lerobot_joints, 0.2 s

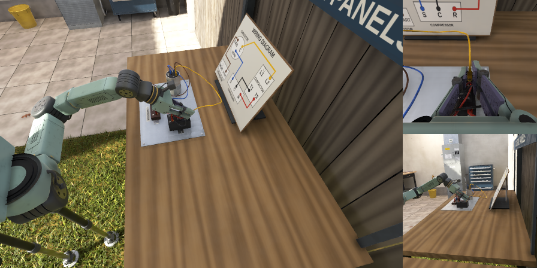R joints -92 83 67 125 98 67 -20, 721 171 939, 73 -16 -67, -21 -98 0, 10. Torso joints 571. Base. Camera 541 -372 1522, 25 57 -79, 91 -41 -1
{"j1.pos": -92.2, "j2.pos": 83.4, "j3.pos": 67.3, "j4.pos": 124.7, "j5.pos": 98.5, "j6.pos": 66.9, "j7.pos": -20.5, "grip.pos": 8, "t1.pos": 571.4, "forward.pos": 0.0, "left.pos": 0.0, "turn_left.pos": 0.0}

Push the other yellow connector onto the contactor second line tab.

{"j1.pos": -92.4, "j2.pos": 83.0, "j3.pos": 67.9, "j4.pos": 124.9, "j5.pos": 98.9, "j6.pos": 66.6, "j7.pos": -20.4, "grip.pos": 0, "t1.pos": 571.4, "forward.pos": -0.1, "left.pos": 0.0, "turn_left.pos": 0.0}
